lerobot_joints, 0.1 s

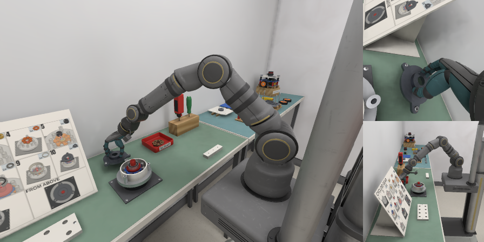R joints -24 37 4 89 13 15 -22, 551 285 54, 4 3 -100, 81 59 5, 41, tips 14 16 104, 18 71 107, 3 69 105. Torso joints 482. Base. Camera -71 489 453, 67 -63 -39, -69 -73 -1
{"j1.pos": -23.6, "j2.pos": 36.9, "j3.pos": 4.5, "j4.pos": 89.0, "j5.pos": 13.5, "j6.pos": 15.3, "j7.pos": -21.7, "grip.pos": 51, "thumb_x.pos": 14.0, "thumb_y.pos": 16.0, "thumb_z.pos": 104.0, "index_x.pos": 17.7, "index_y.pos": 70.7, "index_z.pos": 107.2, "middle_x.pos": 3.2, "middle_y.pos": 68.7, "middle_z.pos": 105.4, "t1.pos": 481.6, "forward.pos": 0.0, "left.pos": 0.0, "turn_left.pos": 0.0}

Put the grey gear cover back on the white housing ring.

{"j1.pos": -27.2, "j2.pos": 26.5, "j3.pos": 1.7, "j4.pos": 95.0, "j5.pos": 12.1, "j6.pos": 19.4, "j7.pos": -17.7, "grip.pos": 33, "thumb_x.pos": 13.0, "thumb_y.pos": 31.7, "thumb_z.pos": 100.7, "index_x.pos": 17.6, "index_y.pos": 68.6, "index_z.pos": 107.1, "middle_x.pos": 4.1, "middle_y.pos": 54.7, "middle_z.pos": 102.0, "t1.pos": 481.7, "forward.pos": 0.1, "left.pos": 0.1, "turn_left.pos": 0.0}
